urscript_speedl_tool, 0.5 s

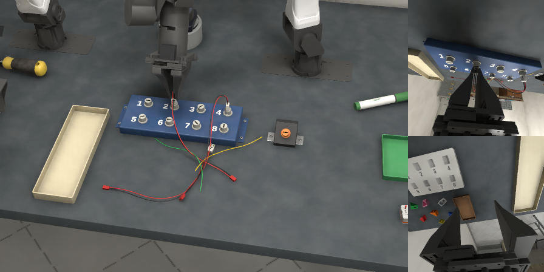R -449 884 942, 0 100 1, 98 0 -20, 75. L -89 951 1027, -9 85 -52, 98 0 -18, 10. Camera 1000, -2 72 69, 100 3 0

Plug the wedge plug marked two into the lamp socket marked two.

speedl(in_tool([0.000, 0.000, 0.000, 0.00, 0.00, 0.00]), a=5) # right
rq_move(0) # right
speedl(in_tool([0.000, 0.000, 0.000, 0.00, 0.00, 0.00]), a=5) # left
rq_move(167) # left
